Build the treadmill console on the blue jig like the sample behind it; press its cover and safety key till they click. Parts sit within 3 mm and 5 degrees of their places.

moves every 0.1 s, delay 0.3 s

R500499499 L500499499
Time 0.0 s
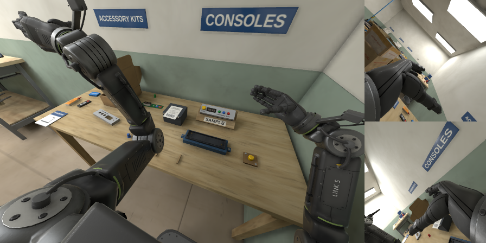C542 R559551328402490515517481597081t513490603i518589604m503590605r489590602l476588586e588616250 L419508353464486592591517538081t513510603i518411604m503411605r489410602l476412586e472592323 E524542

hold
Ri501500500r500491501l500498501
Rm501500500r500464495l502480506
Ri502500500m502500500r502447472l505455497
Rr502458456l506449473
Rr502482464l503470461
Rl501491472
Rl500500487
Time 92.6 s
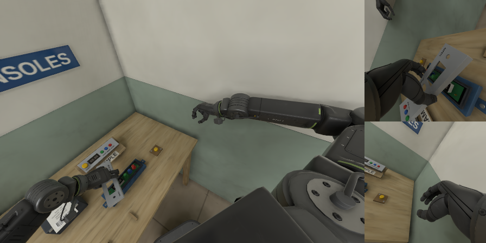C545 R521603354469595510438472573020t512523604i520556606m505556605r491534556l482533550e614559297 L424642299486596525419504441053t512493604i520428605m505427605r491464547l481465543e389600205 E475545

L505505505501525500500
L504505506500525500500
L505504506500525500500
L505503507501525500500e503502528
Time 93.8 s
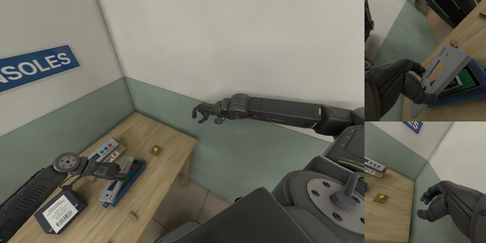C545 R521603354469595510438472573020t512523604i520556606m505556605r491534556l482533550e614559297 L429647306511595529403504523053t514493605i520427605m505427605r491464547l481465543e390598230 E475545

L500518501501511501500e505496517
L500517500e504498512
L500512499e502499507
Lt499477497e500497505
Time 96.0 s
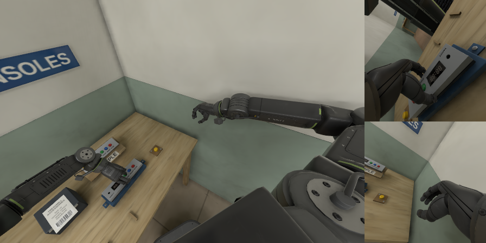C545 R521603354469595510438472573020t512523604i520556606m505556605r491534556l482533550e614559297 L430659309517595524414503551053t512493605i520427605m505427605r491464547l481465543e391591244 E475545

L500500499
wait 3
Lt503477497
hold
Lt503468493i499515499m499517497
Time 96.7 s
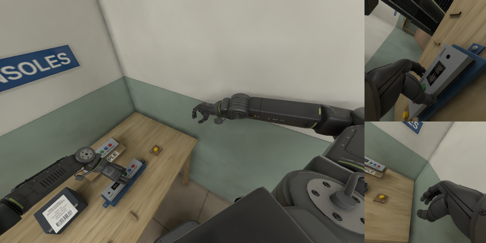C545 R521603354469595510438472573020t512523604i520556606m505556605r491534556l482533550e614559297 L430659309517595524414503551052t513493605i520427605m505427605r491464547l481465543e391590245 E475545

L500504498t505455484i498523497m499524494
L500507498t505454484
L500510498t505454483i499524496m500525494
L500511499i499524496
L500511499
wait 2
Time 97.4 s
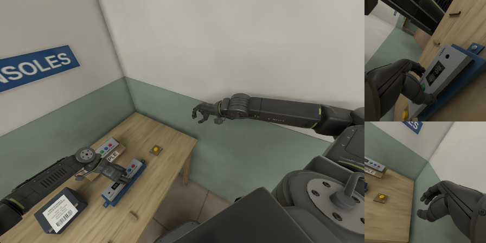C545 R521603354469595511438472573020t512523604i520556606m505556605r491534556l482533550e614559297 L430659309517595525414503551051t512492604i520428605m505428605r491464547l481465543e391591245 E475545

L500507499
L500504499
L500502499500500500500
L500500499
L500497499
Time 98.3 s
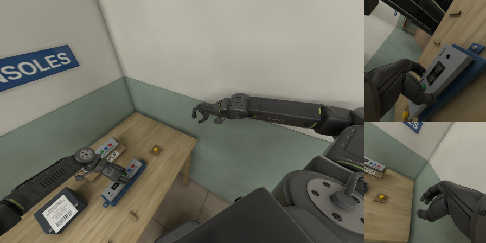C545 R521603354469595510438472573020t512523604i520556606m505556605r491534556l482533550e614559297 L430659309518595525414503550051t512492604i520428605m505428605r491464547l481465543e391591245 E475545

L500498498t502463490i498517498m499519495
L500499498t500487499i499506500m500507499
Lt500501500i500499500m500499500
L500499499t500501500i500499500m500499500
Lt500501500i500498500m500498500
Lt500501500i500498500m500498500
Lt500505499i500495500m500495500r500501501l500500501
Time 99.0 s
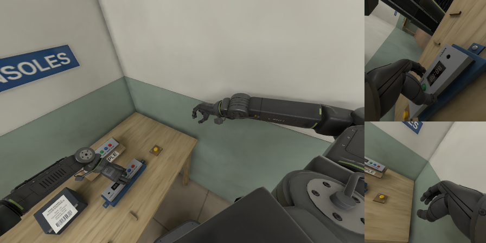C545 R521603354469595510438472573020t512523604i520556606m505556605r491534556l482533550e614558296 L430659308518595525414503550054t513494604i520427605m506427605r491464547l481465543e391591244 E475545

Lt500508500i500493500m500493500r500501504l500500502
Lt500505500i500495500m500496500r500501503l500501503
Lt500500501i499500500m500500499r500501506l501502505
L500496498t500498500i500503500m500503500
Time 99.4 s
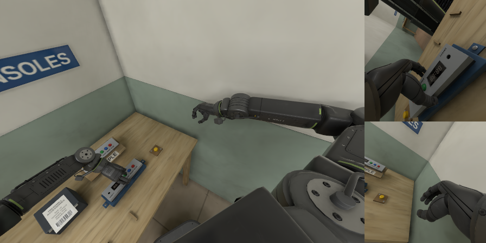C545 R521603354469595510438472573020t512523604i520556606m505556605r491534556l482533550e614559297 L430659309518595525414503550063t513498604i520422606m506422606r491465548l481465544e391591244 E475545

L500490499t500498500i500503500
L503482501500497500500r500500502l500500501
L507477505500494500500t500497500i500502500m500503500l500500501
L514477511500489500500t500492500i500507500m500508500
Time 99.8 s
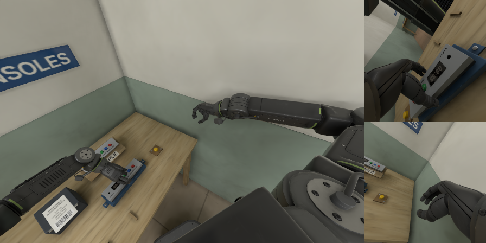C545 R521603354469595510438472573020t512523604i520556606m505556605r491534556l482533550e614559297 L430658308518595525414503550066t513500604i520421606m506422605r491466554l482467549e391591244 E475545

L520481518499484500500t500487500i500511500m500512500
L524487525499480500500t500489500i500511500m500510500e505497512
L526493530499478499500t500489500i500504500m500505499r500500499e508499516
L524497534500477499500t500501500i500501500m500502500r501500500
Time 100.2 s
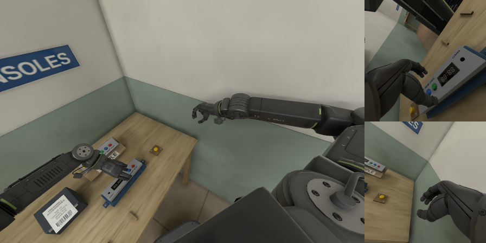C545 R521603354469595510438472573020t512523604i520556606m505556605r491534556l482533550e614559297 L433651311515595526410503543055t513495604i520427606m506428605r491466556l482467550e389589244 E475545

L521499538500476499500t500498500i500504500m500503500
L519501540500476499500t501483496i499512498m499510498r500500498l501500499
L519503540500476499500t500499500i500501500m499500500r499500500l501500500
L519505540500476500500m500497500r500500501
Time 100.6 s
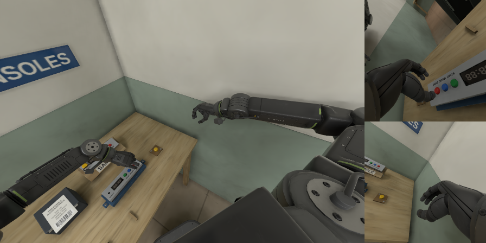C545 R521603354469595510438472573020t512523604i520556606m505556605r491534556l482533550e614559297 L440649321509596527402504520039t513486605i520434606m505435605r492466555l482467550e392588248 E475545

L520507540500475500500r500500501l500500501
L520509539500475500500
L521511538501476499500e525502525
L521513535501477499500t500501500
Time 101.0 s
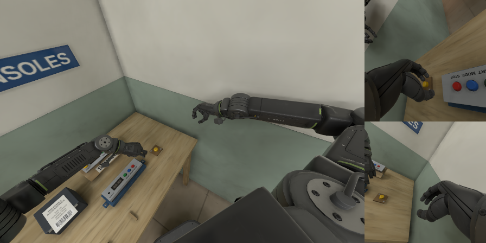C545 R521603354469595510438472573020t512523604i520556606m505556605r491534556l482533550e614559296 L447650335502596528400504492033t513483604i520437605m505437605r492466555l482467550e397589255 E475545

L520513532501478499500
L517512526500481500500
L513510519500486500500
L508506511501491500500
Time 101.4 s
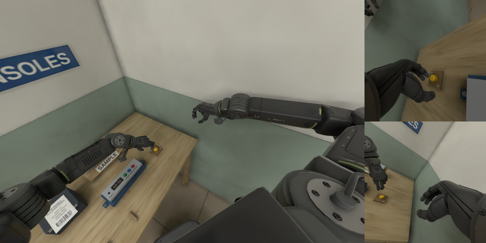C545 R521603354469595510438472573020t512523604i520556606m505556605r491534556l482533550e614559296 L453654348495596527406505465036t513485605i520436606m505436605r492466555l482467550e405590264 E475545

L503503505
hold
hold
hold
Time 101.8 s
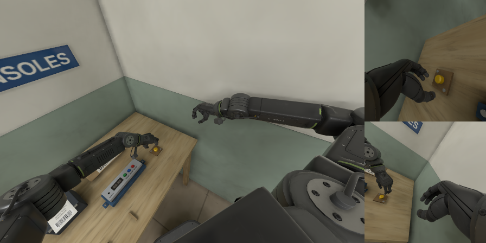C545 R521603354469595510438472573020t512523604i520556606m505556605r491534556l482533550e614559296 L457657354491596525413505451037t513485605i520436606m505436605r492466555l482467550e412591269 E475545

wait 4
L499499497
hold
hold
hold
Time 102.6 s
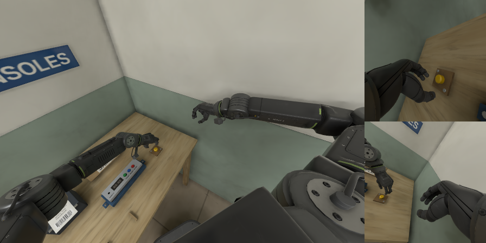C545 R521603354469595510438472573020t512523604i520556606m505556605r491534556l482533550e614559296 L457658355491596526413505450037t513485605i520436606m505436605r492466555l482467550e413591269 E475545

hold
L503502498
L507506497
L511513495
L513518495t500497500i500504500m500502501
L511519495500500500500t500491500i500509500m500508501
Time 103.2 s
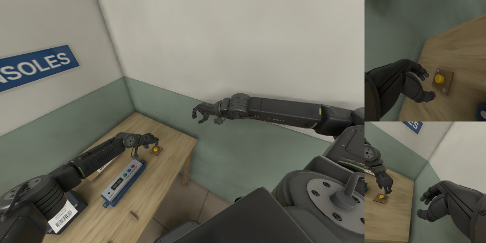C545 R521603354469595510438472573020t512523604i520556606m505556605r491534556l482533550e614559296 L457658354491596526413505450037t513485605i520436606m505436605r492466555l482467550e412591269 E475545

L507517496t500491500i500509500m500509500
L503511497t500494499i500503499m500503499l500500499
L501506498t500499500i500503500m500502500l500501500
Lt500501500i500501500m500501500
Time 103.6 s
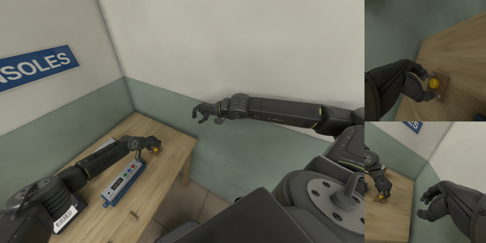C545 R521603354469595510438472573020t512523604i520556606m505556605r491534556l482533550e614559296 L461663353491596526413505450030t513482605i520440606m505439606r492466555l482467550e415594269 E475545

Lt501495499i499504499m500504499r500500499
Lt501488497i499506498m500506498r500500497l501500498
Lt501485496i499507498m500506498
Lm500506498l501499498
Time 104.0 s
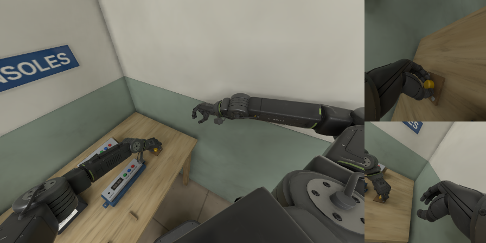C545 R521603354469595510438472573020t512523604i520556606m505556605r491534556l482533550e614559296 L462666353491596526413505450021t512478604i520445606m505444605r492466555l482468550e417596269 E475545

Li499507498m500507497r500500498l501500498
Lr500500498l501500498
Lr500500498l500500498
L500496498r500500498l500500498
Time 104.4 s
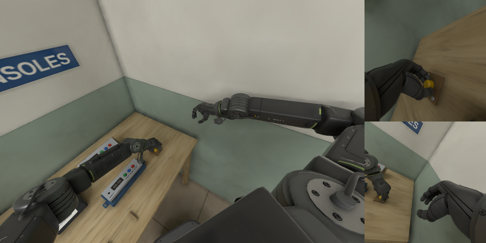C545 R521603354469595510438472573020t512523604i520556606m505556605r491534556l482533550e614559296 L462666353491596526413505450017t513476604i520447605m505445605r492466553l483467548e417596269 E475545

L500491498
L496483494r500500498l500499498
L491474488e477483495
L484468477
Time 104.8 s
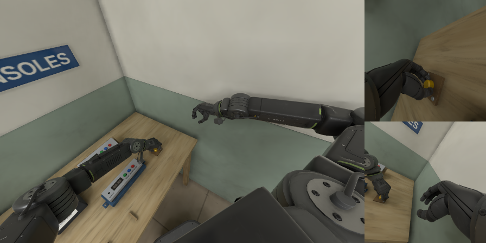C545 R521603354469595510438472573020t512523604i520556606m505556605r491534556l482533550e614559296 L462666353491596526413505450017t513476604i520447605m505445605r492466550l483467546e417596269 E475545

L475467466r500499499l500499499
L468469456
L463473450499499500500
L460478446499497500500
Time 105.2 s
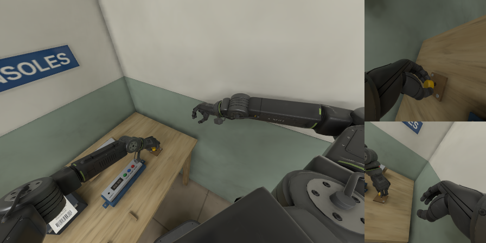C546 R520603354469595510438472573020t512523604i520556606m505556605r491534556l482533550e614559296 L460659350491596526413505450017t513476604i520447605m505445605r492466549l482466544e410591267 E475545

L458483445499494500500m499507498r499499499l500499499
L458487444499491500500
L459490443499488500500
L460491441499487500500
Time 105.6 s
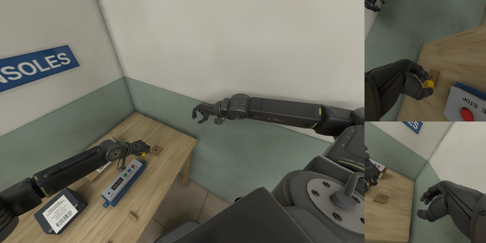C545 R521603354469595510438472573020t512523604i520556606m505556605r491534556l482533550e614559296 L448650335490596526414505449017t513476604i520447605m505445605r492466548l482466543e394585254 E475545

L462491440499486500500
L465493440499486500500
L467496441499487501500
L472503448499488501500
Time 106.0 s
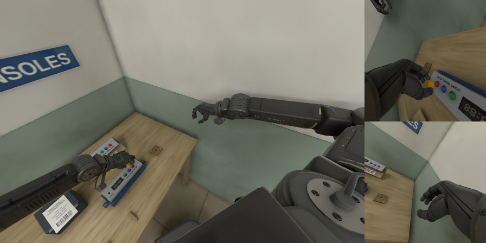C545 R521603354469595510438472573020t512523604i520556606m505556605r491534556l482533550e614559297 L435646317487596524421505439017t513476604i520447605m505445605r491465547l482465542e383582234 E475545

L478511458499491501500
L486517471499494500500
L492518484
L497515493
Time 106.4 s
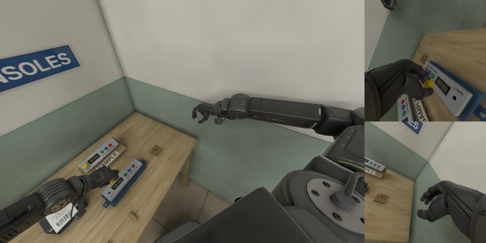C545 R521603354469595510438472573020t512523604i520556606m505556605r491534556l482533550e614559297 L422645297483596521432504427017t513476604i520447605m505445605r491465547l482465542e378577210 E475545

L499509497
hold
L500502499
hold
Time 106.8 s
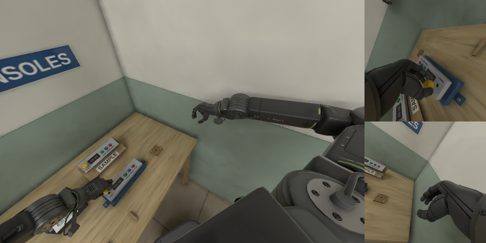C545 R521603354469595510438472573020t512523604i520556606m505556605r491534556l482533550e614559297 L420650291482596520435504424017t513476604i520447605m505445605r491465547l482465542e379577207 E475545

hold
hold
hold
hold
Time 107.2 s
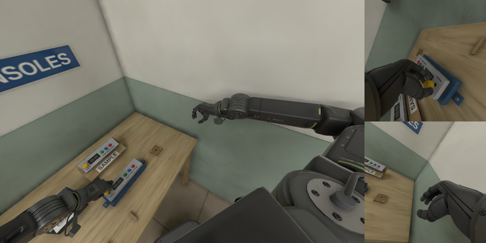C545 R521603354469595510438472573020t512523604i520556606m505556605r491534556l482533550e614559297 L419652291482596520435503424017t513476604i520447605m505445605r491465547l482465542e379578207 E475545

hold
L501499499
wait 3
L501500500
L501501499t500486496i499506499r500499500
L502502499499499500500
L503503499
L503504499e499500505
L502505499e499499505
L501505499e500501504
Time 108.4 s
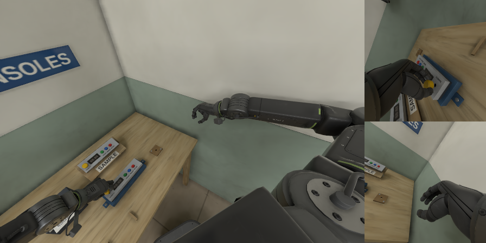C545 R521603354469595510438472573020t512523604i520556606m505556605r491534556l482533550e614559297 L420652291482596519435503424017t512476604i520447605m505445605r491464547l482465542e379578207 E475545

L500505499
L501505498
L500504499
hold
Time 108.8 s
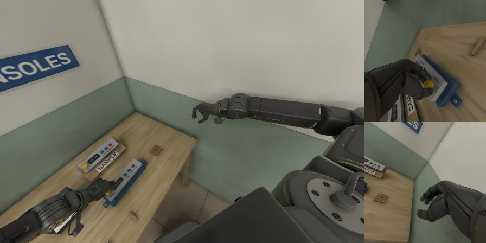C545 R521603354469595510438472573020t512523604i520556606m505556605r491534556l482533550e614559297 L421653291482597519435503424017t512476604i520447605m505445605r491464547l482465542e379578209 E475545

hold
hold
L500504499t503479492i499509497m500511496l500500501
L500507499t503475490i499511496m500512495
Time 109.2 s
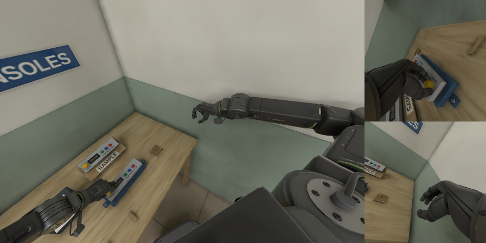C545 R521603354469595510438472573020t512523604i520556606m505556605r491534556l482533550e614559297 L421655291482597519435503424017t512476604i520447605m504445605r491464547l482465542e379579209 E475545

Lt503474489i498512495m500514494
Li498511496
Lm500512495
Lt504473489
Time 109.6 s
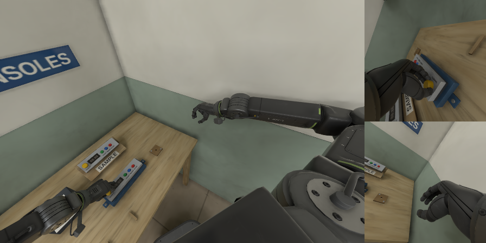C545 R521603354469595510438472573020t512523604i520556606m505556605r491534556l482533550e614559297 L420655291482597519435503424016t512476604i520448605m505446605r491464547l481465543e379579209 E475545

L500505499499500500500
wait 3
L500502499t502486496i500505499m500506498
L500499499t501500500i500501500m500501500
Lt500501500i500499500m500499500
L500499499t500501500i500498500m500498500
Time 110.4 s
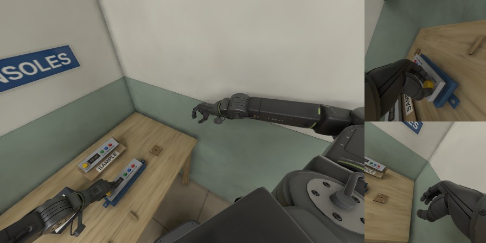C545 R520603354469595510438472573020t512523604i520556606m505556605r491534556l482533550e614559298 L420655292483597519435503424016t512476604i519448604m505446605r491464547l481465543e379579210 E475545

Lt500501500i500497500m500498500
Lt500502500i500497500m500497500
L500498499t500504500i500495500m500495500r500502502l501501502
L500495500i500495500m500496500r500502503l500501503
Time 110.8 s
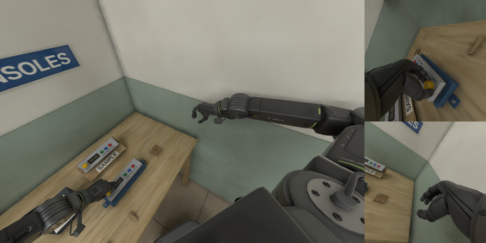C545 R521603354469595510438472573020t512523604i520556606m505556605r491534556l482533550e614559297 L421655291482597518435503424021t512479604i520447605m505444605r491464547l481465543e379579209 E475545

L498488499t501502500r500501505l501502504
L495480497t501502500i500496500m500498500l500500503
L485472492500499499500t501507500i500492500m500493500r500500502l500500501
L474468487500498499500t500512500i500487500m500488500r500500502l500500501
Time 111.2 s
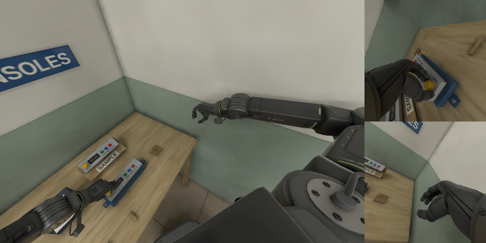C545 R521603354469595510438472573020t512523604i520556606m505556605r491534556l482533550e614559297 L421654291482597518435503424029t512482604i520441605m505440605r491466550l481466545e379579209 E475545

L462466480500495498500t500513500i500487500m500487500l500500501
L454466474500493497500r500500502
L451465469500491496500t500504500l501500501
L451465466499490496500r500500501
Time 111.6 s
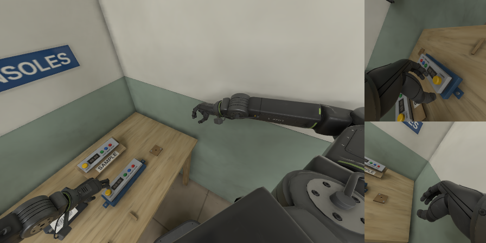C545 R521603354469595510438472573020t512523604i520556606m505556605r491534556l482533550e614559297 L415645289483597518436503423048t513491605i520430605m505430605r491466553l481466548e378573204 E475545

L453466465500489495500
L456470466500490496500l500501501
L465476472500492496500
L474483479500494497500r500500501
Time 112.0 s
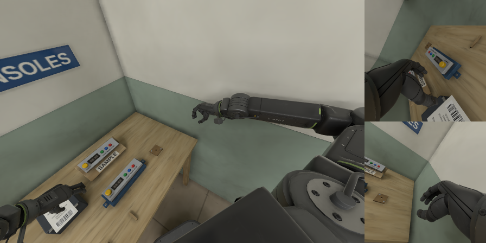C545 R521603354469595510438472573020t512523604i520556606m505556605r491534556l482533550e614559297 L399634279485598516445505417060t512497604i520424605m505424605r491466555l482466549e380562189 E475545

L485490488
hold
hold
hold
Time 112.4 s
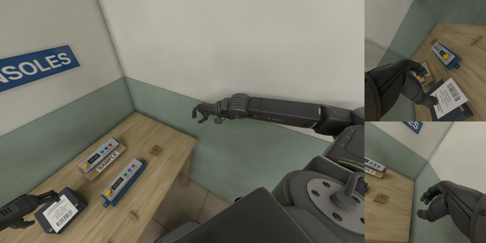C545 R521603354469595510438472573020t512523604i520556606m505556605r491534556l482533550e614559297 L387626270488598515453507412060t512497604i520424605m505424605r491466555l482467550e385555178 E475545

hold
hold
hold
hold
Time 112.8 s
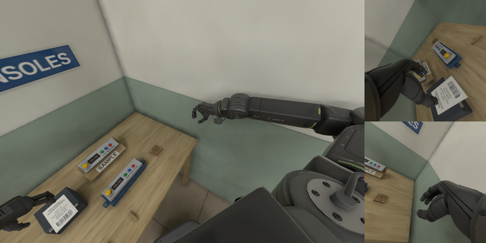C545 R521603354469595510438472573020t512523604i520556606m505556605r491534556l482533550e614559297 L386626270488598515453508412060t512497604i520424605m505424605r491466556l482467550e385554176 E475545

L500500499
hold
hold
hold
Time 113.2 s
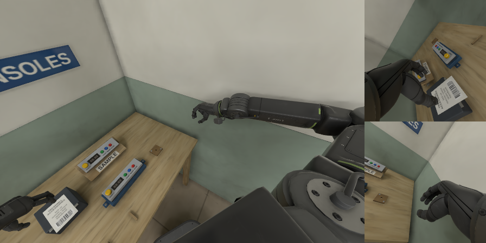C545 R521603354469595510438472573020t512523604i520556606m505556605r491534556l482533550e614559297 L386626270488598515453508412060t512497604i520424605m505424605r491466556l482467550e385554176 E475545

hold
hold
hold
hold
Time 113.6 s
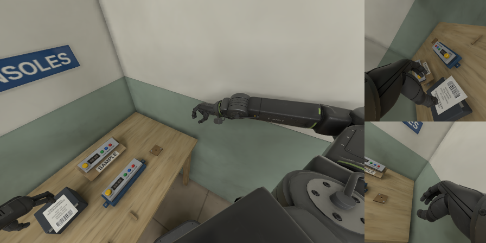C545 R521603354469595510438472573020t512523604i520556606m505556605r491534556l482533550e614559297 L386626269488598515453508412060t512497604i520424605m505424605r491466556l482467550e385554176 E475545

done
